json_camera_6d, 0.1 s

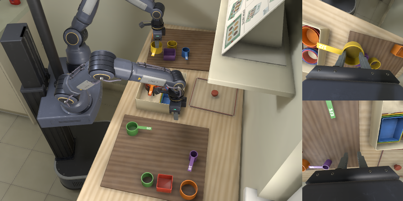R 120 66 1285, 8 66 75, 21 -74 64, 29. L 33 -323 1592, -1 65 76, -2 -76 65, 41. Base. Camera 1143, 0 -65 -76
{"right": {"position": [0.120, 0.066, 1.285], "rotation": [-0.975, -0.100, 0.198, 0.205, -0.744, 0.636], "gripper": 0.029}, "left": {"position": [0.033, -0.323, 1.592], "rotation": [-1.000, 0.015, -0.021, -0.025, -0.762, 0.647], "gripper": 0.041}, "base": [0.000, 0.000, 0.000]}

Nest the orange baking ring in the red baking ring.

{"right": {"position": [0.127, 0.104, 1.253], "rotation": [-0.975, -0.077, 0.210, 0.196, -0.746, 0.636], "gripper": 0.029}, "left": {"position": [0.030, -0.299, 1.572], "rotation": [-1.000, 0.014, -0.021, -0.024, -0.761, 0.649], "gripper": 0.044}, "base": [0.000, 0.000, 0.000]}
